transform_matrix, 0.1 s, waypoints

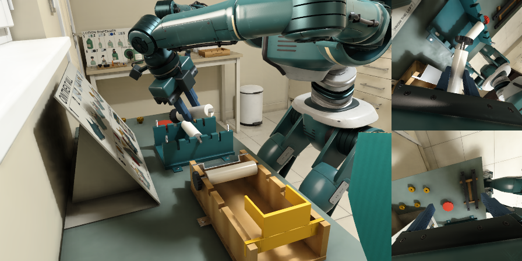R 382 -262 177, -1 1 -100, -100 0 1, 110. L 431 130 158, -43 -19 -88, -72 -51 47, 29. Base. Camera 614 769 384, -26 -88 -38, -95 31 -6
right matrix: 0.002 -1.000 -0.007 0.382 -1.000 -0.002 0.008 -0.262 -0.008 0.007 -1.000 0.177; gripper: 0.110
left matrix: 0.541 -0.721 -0.433 0.431 -0.837 -0.511 -0.195 0.130 -0.080 0.468 -0.880 0.158; gripper: 0.029
base: 0.000 0.000 0.000

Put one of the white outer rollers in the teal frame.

right matrix: 0.002 -1.000 -0.007 0.382 -1.000 -0.002 0.009 -0.262 -0.009 0.007 -1.000 0.176
left matrix: 0.286 -0.718 -0.635 0.440 -0.955 -0.155 -0.255 0.063 0.085 0.679 -0.729 0.139; gripper: 0.000
